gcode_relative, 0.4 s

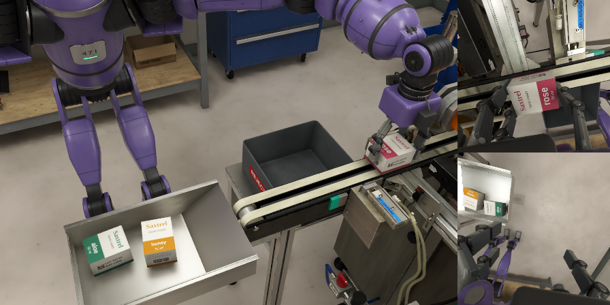R 560 -283 288, 0 0 -100, 0 -100 0, 128. L 617 582 119, 0 0 -100, -1 -100 0, 83. Camera 1103 -34 777, -66 28 -70, 39 92 0

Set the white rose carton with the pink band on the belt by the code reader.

T1 G91 G1 X0.0 Y-0.1 Z0.0
T2 G91 G1 X0.0 Y0.0 Z-2.9 A-0.1 B0.0 C0.4 S99.9
